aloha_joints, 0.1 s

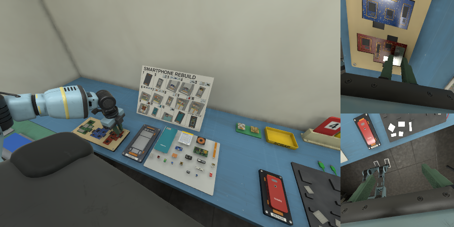R joints 21 117 14 124 120 -86 36, 335 -384 1141, 0 0 -100, 0 -100 0, 110. L joints 87 81 -89 102 82 -70 119, 400 494 848, 0 0 -100, 99 11 0, 19. Torso joints 458. Base. Head 29 43. Camera 154 40 1380, 64 35 -68, 48 -88 0
[1.523, 1.409, -1.545, 1.772, 1.430, -1.222, 2.070, 0.18, 0.371, 2.044, 0.240, 2.171, 2.099, -1.504, 0.635, 1.00, 0.458, 0.000, 0.000, 0.000, 0.499, 0.751]

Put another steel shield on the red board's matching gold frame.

[1.519, 1.407, -1.547, 1.769, 1.429, -1.217, 2.061, 0.15, 0.370, 2.044, 0.240, 2.171, 2.099, -1.504, 0.635, 1.00, 0.458, 0.000, 0.000, 0.000, 0.499, 0.751]
